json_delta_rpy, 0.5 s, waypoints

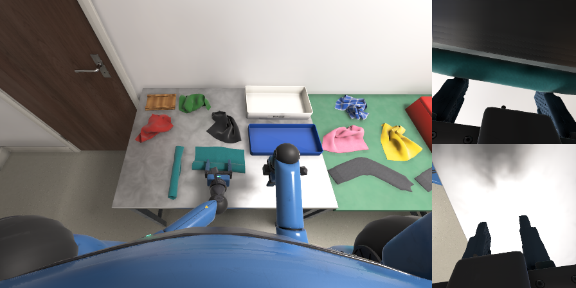R 371 -225 92, 0 0 -100, 100 -2 0, 40. L 469 -13 34, 93 -2 -38, 3 100 0, 88. Base. Head 0 60. Camera 97 0 865, 50 0 -87, 0 -100 0

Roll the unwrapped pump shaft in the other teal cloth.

{"right": {"position": {"x": 0.0, "y": 0.0, "z": -0.1}}, "left": {"position": {"x": 14.1, "y": 0.3, "z": -6.9}, "rotation": {"roll": -0.1, "pitch": 0.1, "yaw": 0.0}}}
